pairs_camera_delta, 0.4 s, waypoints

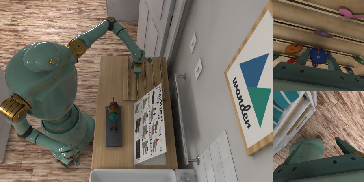R -433 470 1559, -5 53 84, -52 71 -48, 110. L 3 -125 1670, -6 53 85, 2 85 -53, 56. Base. Camera 2200, 5 -53 -85

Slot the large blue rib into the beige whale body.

R: position x=+0 y=+0 z=+0 | L: position x=+1 y=-4 z=-5 grip=-11 | base forward=+0 left=+0 turn_left=+0.0
